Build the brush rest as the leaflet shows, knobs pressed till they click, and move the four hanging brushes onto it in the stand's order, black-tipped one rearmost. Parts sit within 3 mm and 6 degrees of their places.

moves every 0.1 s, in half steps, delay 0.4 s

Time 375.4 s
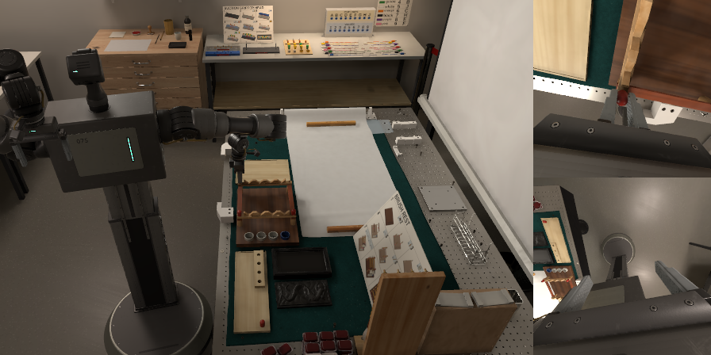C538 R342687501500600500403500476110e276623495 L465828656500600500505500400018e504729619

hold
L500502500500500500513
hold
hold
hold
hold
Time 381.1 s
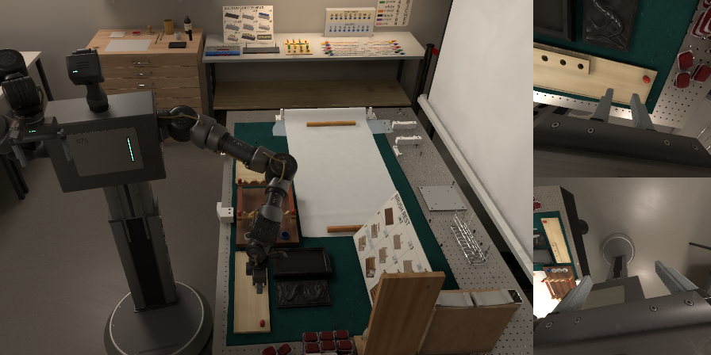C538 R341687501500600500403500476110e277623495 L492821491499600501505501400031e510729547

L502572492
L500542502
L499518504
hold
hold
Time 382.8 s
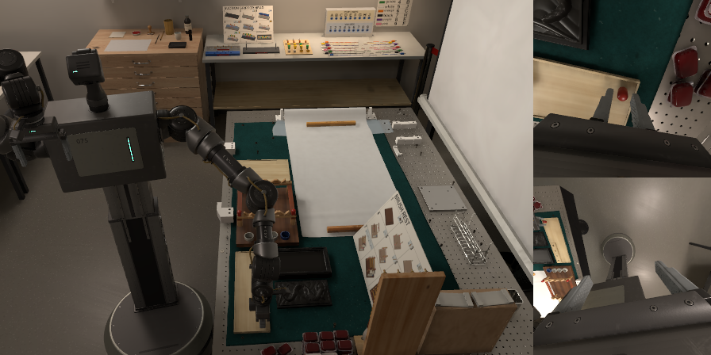C538 R341687501500600500403500476110e276623495 L495847477500600500505500400031e494742527

hold
L500500500500500500469
hold
hold
hold
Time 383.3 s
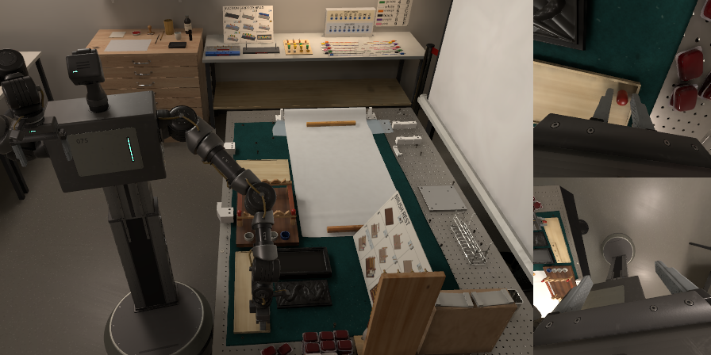C538 R341687501500600500403500476110e276623495 L495850477500600500505500400031e492744527

hold
hold
hold
hold
L498472500
L498442500
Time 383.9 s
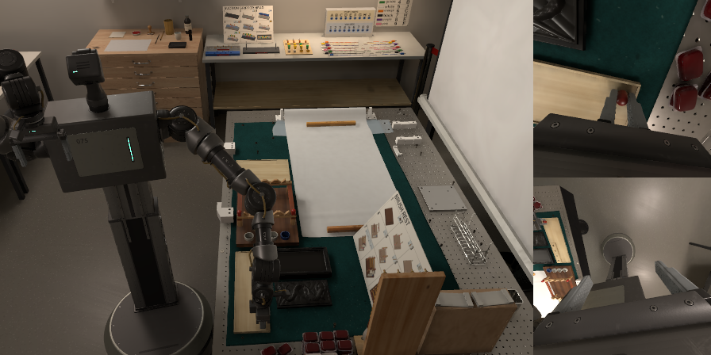C538 R341687501500600500403500476110e276623495 L495850477500600500505500400018e492744527

L500408500
L501392504
L503394517
L505408534
L509438563
L514462589
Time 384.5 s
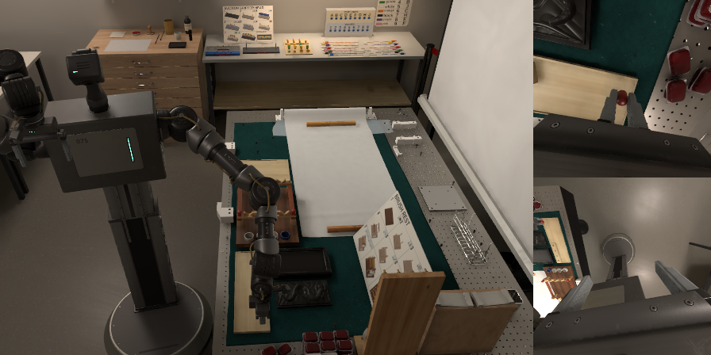C538 R342687501500600500403500476110e276623495 L494840477500600499505499400018e497739529

L518484612
L520494621
L520500622
L518502620
L518502620
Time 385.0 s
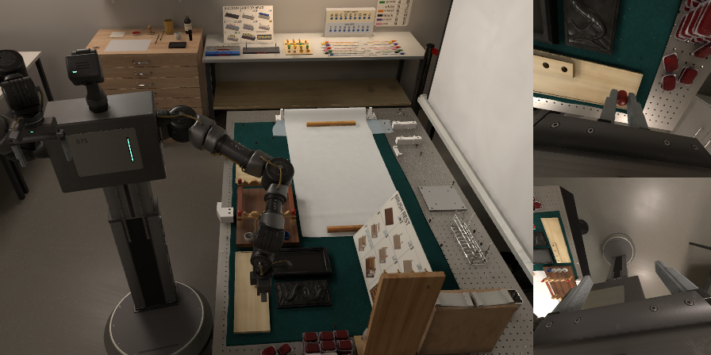C538 R341687501500600500403500476110e276623495 L496821487501600499505499400018e508729542

L518500620
L518500622
L520500622
L520502621
L520502621
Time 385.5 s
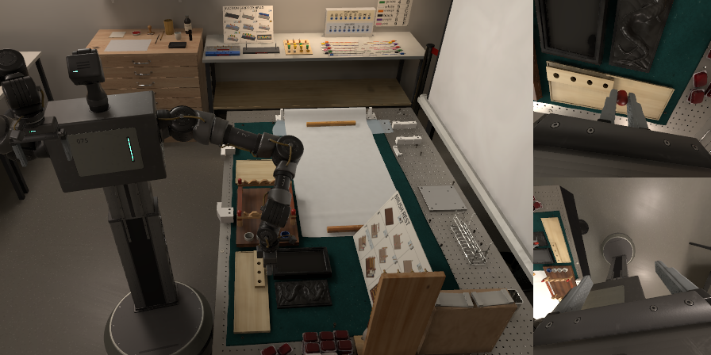C538 R342687501500600500403500476110e276623495 L501821516500600499505499400018e516722568

L519500618
L519500618
L518500620
L518500620
L520500622e486448546
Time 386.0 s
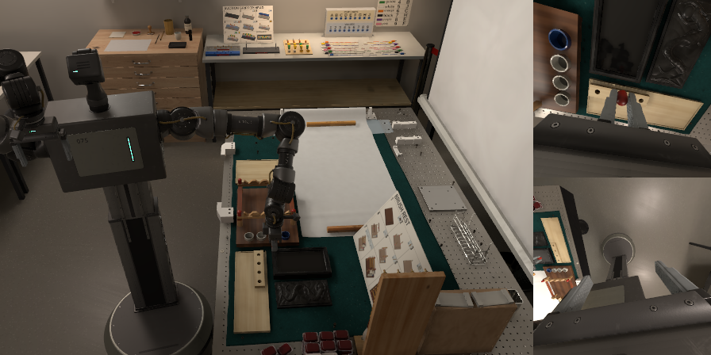C538 R342687501500600500403500476110e276623495 L506821546500600500505500400018e518710590

L520500622e486454540
L520500621e487460532
L518502620e489470524
L518500620
L520500621
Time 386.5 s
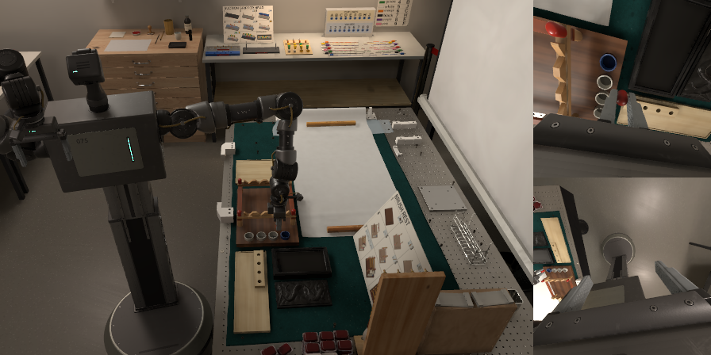C538 R341687501500600500403500476110e276623495 L510821575500600500505500400018e515696603

L520500621
L520502621
L518502620
L518500620e510536482
L520500621e514560470
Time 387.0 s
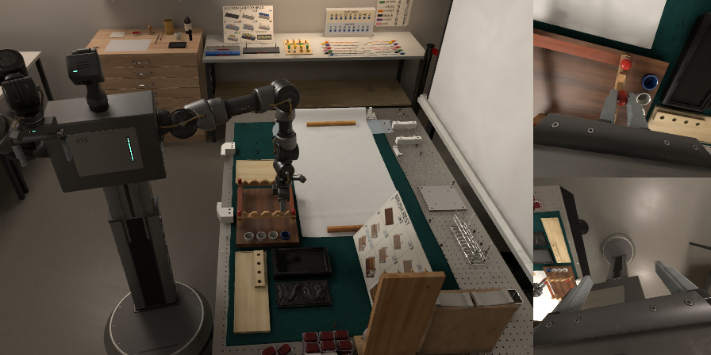C538 R341687501500600500403500476110e276623495 L515822604500600500505500400018e513689609

L520500619e510584473
L520502612500500498500e503600486
L517502606e491602506
L512502590e483590525
L509500575e478566538
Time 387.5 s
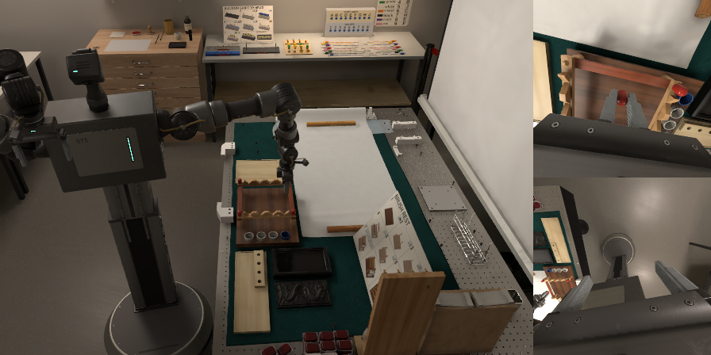C538 R341687501500600500403500476110e276623495 L520822634500600500505500400018e515696606

L503502546
L501500516500500500500
hold
L500498498
hold
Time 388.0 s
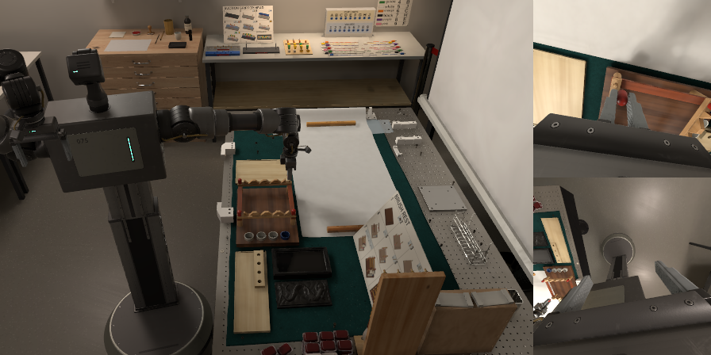C538 R342687501500600500403500476110e276623495 L524822657500600500505500400018e513717608

hold
hold
L500516498
L501530496
L501534496e492518509
